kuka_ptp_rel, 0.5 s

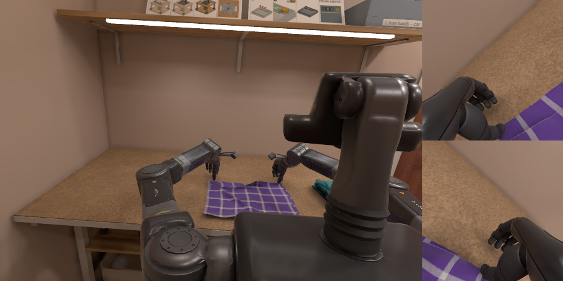R joints 96 18 -84 51 60 -53 36, 769 -130 32, 12 1 -99, 99 9 12, 37, tips 15 21 124, 21 73 125, 4 73 125, -13 74 122, -27 75 109. L joints 92 26 -78 60 56 -55 34, 754 177 32, 13 -1 -99, -99 9 -13, 37, tips 15 -21 125, 21 -73 126, 4 -73 125, -13 -73 122, -28 -75 109. Torso joints 179. Base. Camera -167 180 510, 95 3 -31, 5 -100 6

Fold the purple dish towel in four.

R: PTP_REL {A1 1.48, A2 0.01, A3 1.18, A4 -0.25, A5 1.27, A6 -1.70, A7 -1.96}
R: GRIP(37.4)
L: PTP_REL {A1 -0.88, A2 4.69, A3 -0.14, A4 13.93, A5 -5.03, A6 -4.66, A7 9.20}
L: GRIP(37.0)
